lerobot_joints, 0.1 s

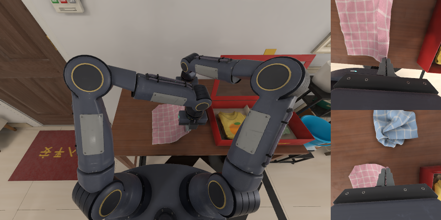R joints -6 40 17 84 -37 62 36, 549 -109 114, 14 0 -99, 1 -100 0, 2. L joints -26 47 39 98 -41 69 84, 320 -111 114, 1 1 -100, 1 -100 -1, 2. Torso joints 426. Base. Head 0 54. Camera 46 -1 650, 58 0 -81, 0 -100 0
{"right_j1.pos": -5.7, "right_j2.pos": 39.5, "right_j3.pos": 16.6, "right_j4.pos": 83.6, "right_j5.pos": -36.8, "right_j6.pos": 61.8, "right_j7.pos": 35.6, "right_grip.pos": 2, "left_j1.pos": -26.3, "left_j2.pos": 47.1, "left_j3.pos": 38.8, "left_j4.pos": 97.6, "left_j5.pos": -41.1, "left_j6.pos": 69.2, "left_j7.pos": 84.0, "left_grip.pos": 1, "t1.pos": 426.0, "forward.pos": 0.0, "left.pos": 0.0, "turn_left.pos": 0.0, "pan.pos": 0.1, "tilt.pos": 54.3}

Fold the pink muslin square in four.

{"right_j1.pos": -4.4, "right_j2.pos": 38.9, "right_j3.pos": 16.4, "right_j4.pos": 84.3, "right_j5.pos": -36.7, "right_j6.pos": 61.1, "right_j7.pos": 34.5, "right_grip.pos": 1, "left_j1.pos": -27.7, "left_j2.pos": 48.6, "left_j3.pos": 38.2, "left_j4.pos": 95.9, "left_j5.pos": -41.3, "left_j6.pos": 69.2, "left_j7.pos": 84.6, "left_grip.pos": 0, "t1.pos": 426.0, "forward.pos": 0.0, "left.pos": 0.0, "turn_left.pos": 0.0, "pan.pos": 0.1, "tilt.pos": 54.3}
